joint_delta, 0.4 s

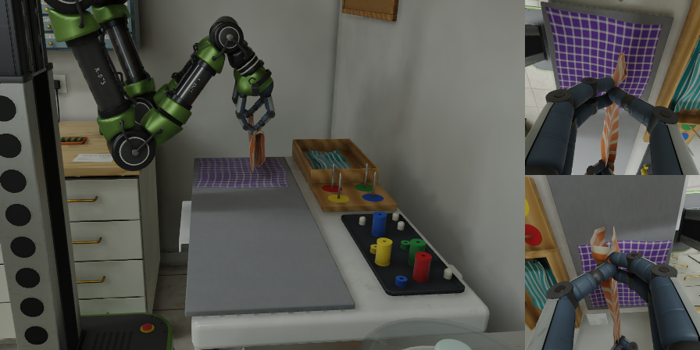R joints -17 11 131 -11 -103 -169, 488 -119 182, 0 0 -100, -100 0 0, 0, tips 0 -4 141, 12 5 144, -12 6 144. L joints -25 14 127 -16 -103 -164, 489 64 182, 0 0 -100, 100 0 0, 0, tips 0 4 141, 12 -6 143, -12 -6 144. Torso joints 629. Base. Camera 363 -1391 513, 11 94 -34, 99 -11 2

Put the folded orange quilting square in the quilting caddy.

R500500500500500500500t500523485i500481490m500479489 Lt500478486i500519490m500519490 B500516500
